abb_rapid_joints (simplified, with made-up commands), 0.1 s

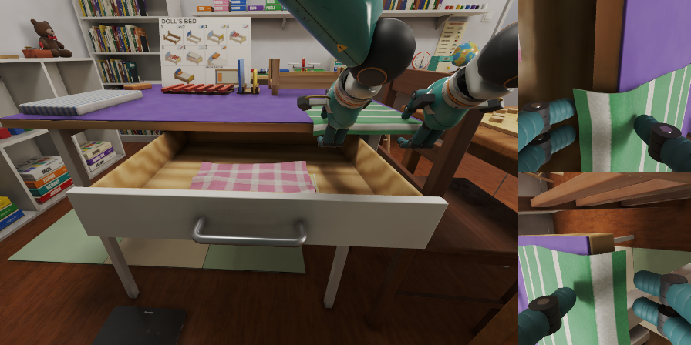R joints 94 76 -88 103 23 -48 -88, 676 -308 773, 78 -7 -62, -61 4 -79, 43, tips 0 -31 145, 12 30 146, -12 29 146. L joints 126 7 -116 62 -126 58 110, 676 -124 773, 79 2 -62, 62 1 79, 44, tips 0 31 145, 12 -30 146, -12 -30 146. Torso joints 368. Base. Head 3 29. Camera 184 5 916, 88 4 -48, 5 -100 0
T_ROB_R: MoveAbsJ [94.0,75.8,-87.8,103.2,22.8,-48.0,-87.7], v10, fine, tool0;
T_ROB_R: g_MoveTo 43.4;
T_ROB_R: Set_thumb [0.0,-30.8,145.3];
T_ROB_R: Set_index [11.5,30.1,146.3];
T_ROB_R: Set_middle [-11.5,29.4,146.5];
T_ROB_L: MoveAbsJ [125.8,7.4,-116.2,62.4,-126.4,57.5,110.4], v10, fine, tool0;
T_ROB_L: g_MoveTo 44.1;
T_ROB_L: Set_thumb [0.0,31.4,145.4];
T_ROB_L: Set_index [11.5,-29.8,146.5];
T_ROB_L: Set_middle [-11.5,-29.9,146.4];
Set_torso [367.8];
Set_base [0.0,0.0,0.0];
Set_head [2.9,28.7];

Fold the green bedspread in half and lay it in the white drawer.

T_ROB_R: MoveAbsJ [94.2,76.1,-88.0,102.1,23.3,-45.3,-89.4], v50, fine, tool0;
T_ROB_R: g_MoveTo 43.9;
T_ROB_R: Set_thumb [0.0,-31.5,145.4];
T_ROB_R: Set_index [11.5,30.3,146.4];
T_ROB_R: Set_middle [-11.5,29.7,146.5];
T_ROB_L: MoveAbsJ [125.5,7.3,-116.1,61.2,-126.2,56.9,109.4], v50, fine, tool0;
T_ROB_L: g_MoveTo 44.5;
T_ROB_L: Set_thumb [0.0,31.5,145.7];
T_ROB_L: Set_index [11.5,-30.0,146.9];
T_ROB_L: Set_middle [-11.5,-30.1,146.8];
Set_base [0.0,-0.1,0.0];
Set_head [2.9,28.5];
